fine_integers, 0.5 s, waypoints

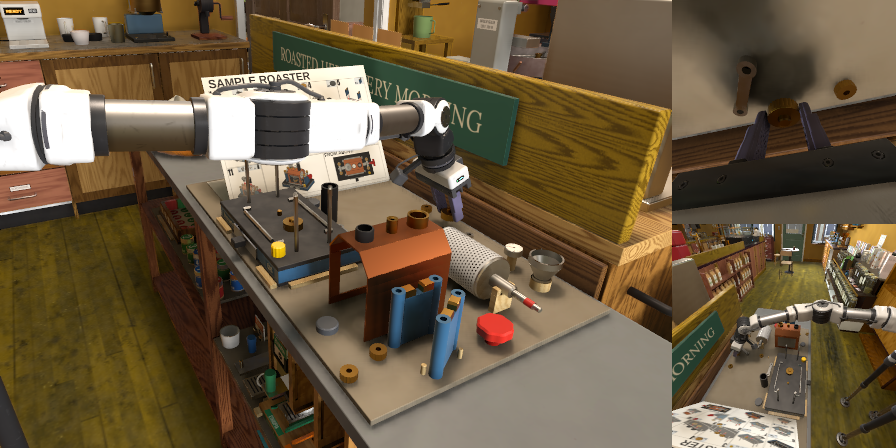R 980 259 52, 37 11 -92, -28 96 0, 37. Base. Camera 523 -588 494, 22 86 -46, 97 -24 2
98003,25869,5190,-3931,27215,844,3700,0,0,0

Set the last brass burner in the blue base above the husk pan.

91791,26533,12315,-5628,27034,1177,0,-1,-1,0
